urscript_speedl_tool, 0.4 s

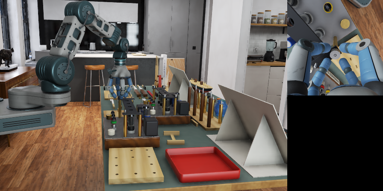R -118 289 1357, 0 100 1, -32 0 95, 34, tips 0 -27 157, 26 0 157, 0 27 157, -27 0 158. Base. Camera 470, 0 21 98, 100 -2 0

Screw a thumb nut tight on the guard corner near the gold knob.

speedl(in_tool([0.001, 0.000, 0.001, -0.01, 0.00, -2.08]), a=5)
rq_move(201)
set_thumb([0.000, 0.000, 0.000])
set_index([0.000, 0.000, 0.000])
set_middle([0.000, 0.000, 0.000])
set_ring([0.000, 0.000, 0.000])
set_base([0.000, 0.000, 0.000])
